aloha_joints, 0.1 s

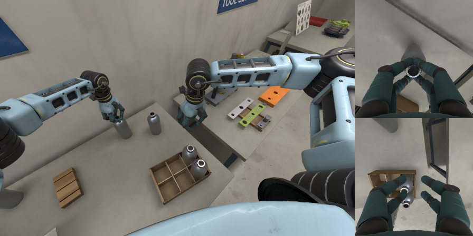R joints 102 51 -104 119 -86 82 -35, 410 -163 243, 1 0 -100, 22 -98 0, 28, tips 19 -22 131, 19 22 131, -19 23 131, -19 -22 131. L joints 87 20 -104 56 -84 76 -1, 595 152 158, 0 0 -100, 79 -61 0, 0, tips 19 5 131, 19 -8 131, -19 -8 131, -19 5 131. Torso joints 761. Base. Camera 127 -22 674, 59 -17 -79, -28 -96 0
[1.521, 0.349, -1.809, 0.984, -1.468, 1.331, -0.026, 0.00, 0.019, 0.005, 0.131, 0.019, -0.008, 0.131, -0.019, -0.008, 0.131, -0.019, 0.005, 0.131, 1.788, 0.886, -1.822, 2.082, -1.499, 1.425, -0.619, 0.26, 0.019, -0.022, 0.131, 0.019, 0.022, 0.131, -0.019, 0.023, 0.131, -0.019, -0.022, 0.131, 0.761, 0.000, 0.000, 0.000]

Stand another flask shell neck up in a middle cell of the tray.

[1.579, 0.418, -1.810, 1.213, -1.480, 1.352, 0.104, 0.00, 0.019, -0.001, 0.128, 0.019, 0.001, 0.127, -0.019, 0.001, 0.127, -0.019, -0.002, 0.127, 1.789, 0.888, -1.822, 2.087, -1.500, 1.425, -0.617, 0.26, 0.019, -0.023, 0.131, 0.019, 0.022, 0.131, -0.019, 0.023, 0.131, -0.019, -0.022, 0.131, 0.762, 0.000, 0.000, 0.000]
